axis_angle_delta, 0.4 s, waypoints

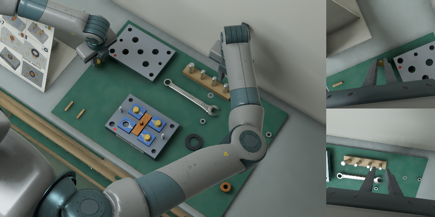R 724 -223 111, 0 0 -100, -1 -100 0, 32. L 573 198 46, 4 18 -98, 96 -26 -1, 20. Base. Camera -10 -527 1658, 32 25 -92, 57 -82 -3

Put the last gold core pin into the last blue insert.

right position: 0.0 0.0 0.0; rotation: 0.37 -0.93 -0.07 0.1
left position: 0.0 0.0 0.8; rotation: -0.05 -0.99 -0.14 0.2; gripper: 1.0
base: 0.0 0.0 0.0
